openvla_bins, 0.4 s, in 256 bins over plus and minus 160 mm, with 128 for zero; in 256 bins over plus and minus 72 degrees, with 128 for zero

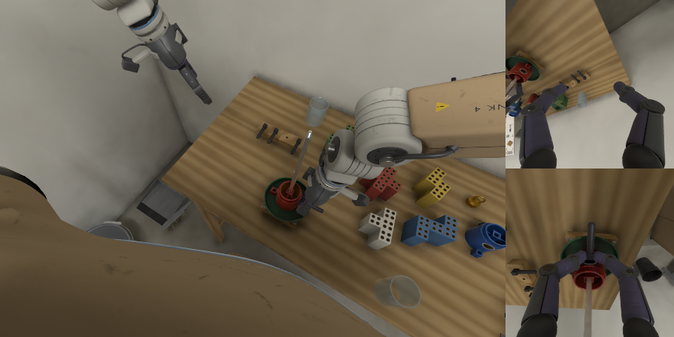R 123 76 564, -12 41 90, -50 76 -42, 7, tips 0 -12 146, 0 12 146. L -120 -185 529, 31 32 90, -46 -78 44, 74, tips 0 46 146, 0 -45 147. Base. Head 23 60. Camera 599, 0 -50 -87

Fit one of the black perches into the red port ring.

128 132 135 128 128 128 0 128 128 128 128 128 128 128 128 128 128 128 128 151 128 128 128 128 128 128 128 128 128 128 128
